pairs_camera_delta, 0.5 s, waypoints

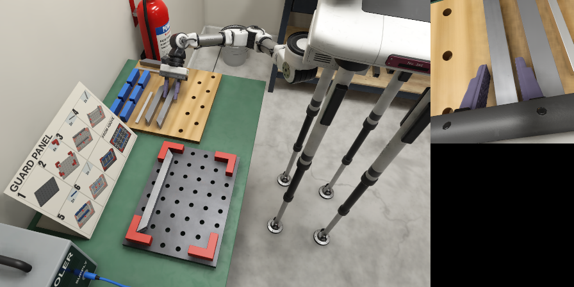R -187 -198 1309, -18 98 12, -97 -20 13, 35. Base. Camera 999, 0 -58 -82

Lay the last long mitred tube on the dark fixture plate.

position x=-1 y=+3 z=+2 rotation rx=+0.1 ry=+0.0 rz=+0.0 grip=-35 | base forward=+0 left=+0 turn_left=+0.0
